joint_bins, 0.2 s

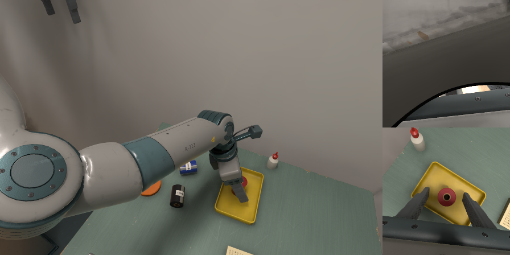R joints -28 57 15 87 41 -58 53, 352 -777 842, 21 -32 -92, -83 -56 1, 83. L joints 134 -8 -140 119 129 -29 82, 442 -23 1147, 0 0 -100, 0 -100 0, 128. Torso joints 899. Camera -24 -827 1426, 61 36 -71, 53 -85 2

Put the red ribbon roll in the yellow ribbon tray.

109 132 148 149 132 117 135 176 128 128 128 128 128 128 128 255 128
